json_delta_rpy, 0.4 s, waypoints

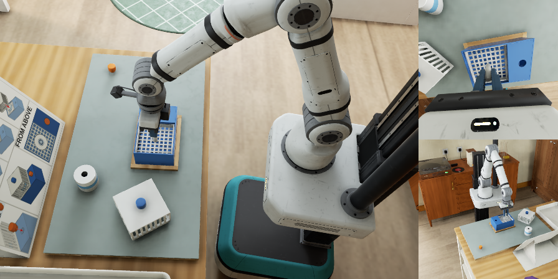R 513 60 928, 0 0 -100, 5 -100 0, 13. Base. Camera 339 610 1816, 2 -53 -85, -99 -15 7

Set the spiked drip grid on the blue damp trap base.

{"arm": {"position": {"x": 0.1, "y": -0.2, "z": -1.2}, "grip": 0.21}, "base": {"forward": 0.2, "left": 0.0, "turn_left": 0.0}}
